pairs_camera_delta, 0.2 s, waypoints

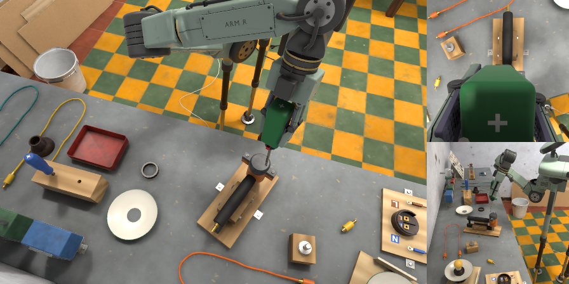R 132 -26 578, -13 74 66, -80 -48 37, 42. Base. Camera 824, 0 -47 -89

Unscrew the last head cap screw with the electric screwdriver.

position x=-28 y=-17 z=+15 rotation rx=+3.7 ry=-0.1 rz=+0.2 grip=-10 | base forward=-1 left=+0 turn_left=+0.0
